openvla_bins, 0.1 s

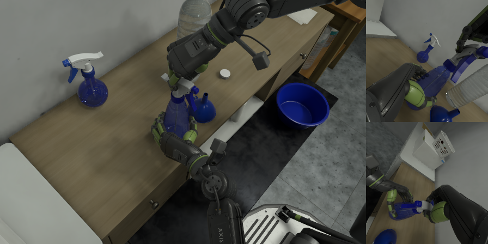R -3 -88 715, -19 38 90, -87 36 -34, 1, tips 11 39 124, 17 65 124, 7 45 63, -10 43 56, -22 42 51. L -14 -7 820, 4 -66 75, 99 10 4, 60, tips 16 -12 125, 21 -86 126, 4 -88 126, -12 -89 122, -27 -85 109. Camera 762, 9 -54 -83

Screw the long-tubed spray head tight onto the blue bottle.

128 128 128 128 128 128 0 128 128 128 128 128 128 128 128 128 128 128 128 128 128 128 128 128 128 128 128 128 119 128 128 128 128 128 128 128 128 128 128 128 128 128 128 128
